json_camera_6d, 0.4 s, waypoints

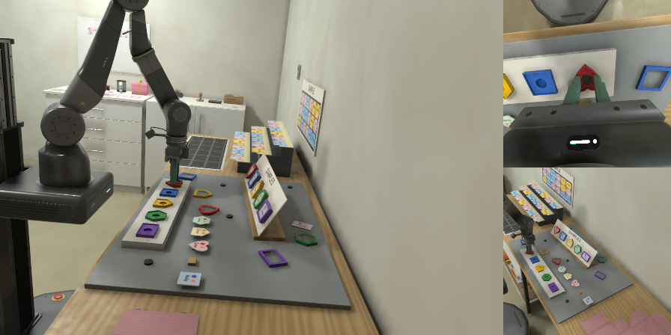R -259 38 1290, -10 95 29, 0 -29 96, 24. Base. Camera 487, 10 -95 -29
{"arm": {"position": [-0.259, 0.038, 1.290], "rotation": [-0.995, -0.098, -0.025, 0.005, -0.291, 0.957], "gripper": 0.024}, "base": [0.000, 0.000, 0.000]}

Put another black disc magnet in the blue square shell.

{"arm": {"position": [-0.253, 0.027, 1.289], "rotation": [-0.995, -0.099, -0.016, 0.014, -0.292, 0.956], "gripper": 0.034}, "base": [0.000, -0.001, 0.000]}
